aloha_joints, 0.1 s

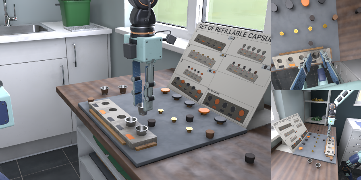R joints 24 25 3 116 -3 39 -19, 431 -160 109, 1 -1 -100, -1 -100 1, 36. Torso joints 352. Camera -34 -797 424, 53 77 -34, 82 -57 0
[0.423, 0.434, 0.055, 2.027, -0.046, 0.674, -0.330, 0.26, 0.352]

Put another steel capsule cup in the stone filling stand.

[0.327, 0.394, 0.068, 2.105, -0.046, 0.642, -0.222, 0.20, 0.352]
